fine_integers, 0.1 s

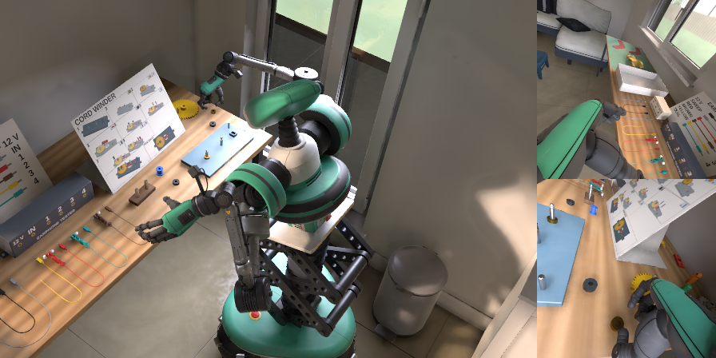R 636 -262 19, -15 10 -98, 44 90 2, 20, tips 17 23 106, 17 71 108, 6 44 74, -10 40 66, -22 39 59. L 221 501 349, 85 -1 -53, 8 -99 15, 96, tips 15 12 123, 21 -106 124, 4 -106 125, -13 -107 122, -28 -104 102. Base. Camera -570 1242 1613, 36 -60 -72, -81 -58 8
63647,-26230,1905,-6643,-28903,-976,1968,1686,2274,10637,1717,7115,10791,613,4369,7398,-989,3987,6581,-2171,3855,5928,22091,50140,34906,26628,2190,14691,9600,1507,1196,12310,2112,-10564,12424,396,-10618,12530,-1257,-10691,12154,-2809,-10439,10221,0,0,0

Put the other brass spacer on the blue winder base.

63353,-26185,1566,-6638,-28913,-966,1998,1683,2269,10636,1694,7156,10728,614,4369,7408,-991,3991,6593,-2141,3922,5883,22095,50142,34895,26630,2190,14699,9600,1506,1196,12310,2112,-10562,12425,396,-10616,12531,-1257,-10691,12154,-2809,-10438,10222,-3,5,4
